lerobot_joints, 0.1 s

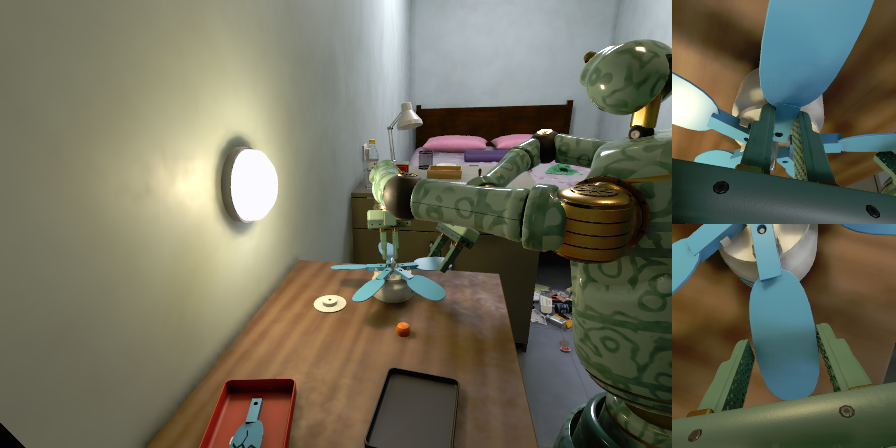R joints 108 15 -107 106 -123 50 23, 489 86 849, 23 51 -83, 91 -42 -1, 55. L joints 104 16 -97 60 -134 134 134, 582 165 868, -28 24 -93, -66 -75 0, 17. Torso joints 215. Base. Camera -99 898 1317, 73 -59 -34, -64 -76 -5
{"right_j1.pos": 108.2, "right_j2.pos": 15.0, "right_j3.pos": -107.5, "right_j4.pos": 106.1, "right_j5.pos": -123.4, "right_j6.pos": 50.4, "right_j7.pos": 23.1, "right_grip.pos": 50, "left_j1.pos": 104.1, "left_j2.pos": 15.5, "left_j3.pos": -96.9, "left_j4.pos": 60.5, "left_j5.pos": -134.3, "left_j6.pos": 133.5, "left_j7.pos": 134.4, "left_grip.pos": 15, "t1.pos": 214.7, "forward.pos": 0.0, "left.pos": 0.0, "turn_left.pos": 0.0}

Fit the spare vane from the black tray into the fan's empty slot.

{"right_j1.pos": 108.2, "right_j2.pos": 15.0, "right_j3.pos": -107.5, "right_j4.pos": 106.1, "right_j5.pos": -123.4, "right_j6.pos": 50.4, "right_j7.pos": 23.1, "right_grip.pos": 50, "left_j1.pos": 104.2, "left_j2.pos": 15.4, "left_j3.pos": -96.9, "left_j4.pos": 60.2, "left_j5.pos": -134.3, "left_j6.pos": 133.6, "left_j7.pos": 134.2, "left_grip.pos": 29, "t1.pos": 214.7, "forward.pos": 0.1, "left.pos": 0.0, "turn_left.pos": 0.0}
